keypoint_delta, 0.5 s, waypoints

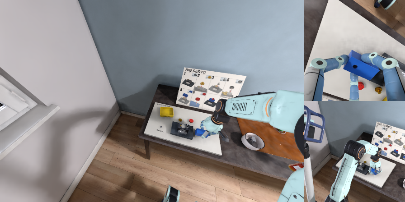R 332 600 278, -1 100 0, -96 -1 27, 33, tips 0 -22 145, 22 13 146, -23 13 146. Base. Camera 664, 0 74 68, 100 0 0

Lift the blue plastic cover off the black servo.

R499519500487501504515501496t500512494i481491491m519491491 B500500500
